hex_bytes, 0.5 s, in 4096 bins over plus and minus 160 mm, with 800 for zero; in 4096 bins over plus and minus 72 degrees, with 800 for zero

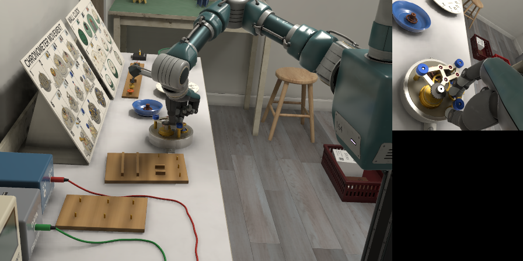R -13 552 1209, -1 100 8, 33 -8 94, 21, tips 15 30 124, 23 63 125, 11 68 127, -10 40 64, -22 39 56. Camera 623, 3 43 90, 100 -8 0

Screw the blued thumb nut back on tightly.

7F67F58008008007FECAA8028107F98008008007DE7D07E58017FE813801802832
